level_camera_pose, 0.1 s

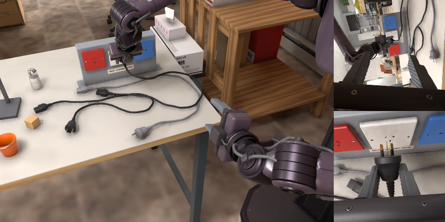R -172 610 1018, -24 77 59, 93 1 37, 30. L 109 509 581, -30 20 93, -16 95 -26, 60. Camera 744, -1 65 76, 100 1 0
R457653505476577559593501537030 L527627395470520593484595474060

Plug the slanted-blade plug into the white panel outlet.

R457654506480585549593501536000
